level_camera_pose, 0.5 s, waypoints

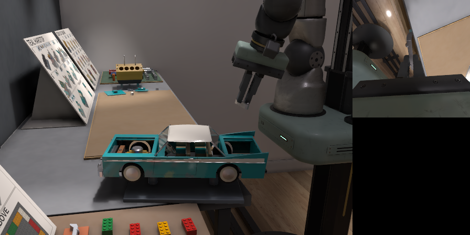R 160 181 733, -25 95 20, -97 -26 3, 8. Base. Camera 323, 0 30 95, 100 0 0
R540545433475595520403474503008 B500500500

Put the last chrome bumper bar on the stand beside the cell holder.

R549547400453583532414450503000 B500501500
